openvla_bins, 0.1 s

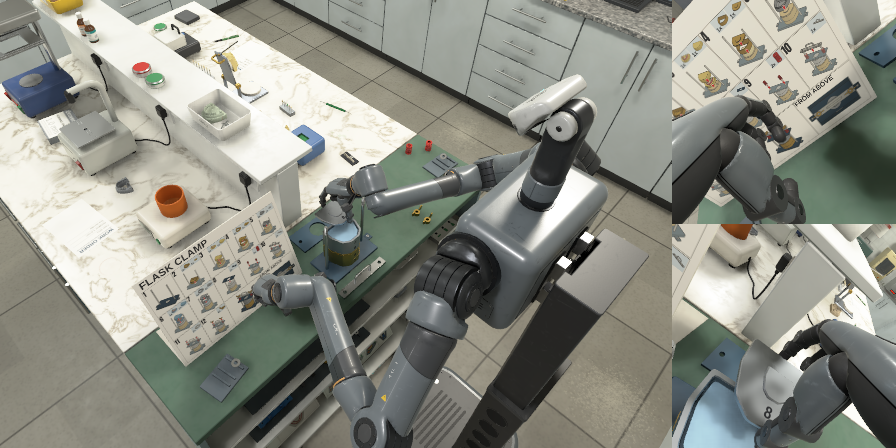R 3 -41 1479, 0 62 78, -71 -55 44, 55, tips 16 -3 123, 28 92 125, 6 45 63, -14 43 57. L -157 203 1314, 0 63 78, 70 55 -45, 27, tips 17 -17 108, 27 -76 109, 6 -44 75, -13 -40 67. Base. Camera 2180, 0 -63 -78

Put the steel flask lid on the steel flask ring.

133 136 122 128 128 128 107 128 128 128 128 128 128 128 128 128 128 128 128 128 128 128 128 128 128 72 128 128 128 128 128 128 128 128 128 128 128 128 128 128 128
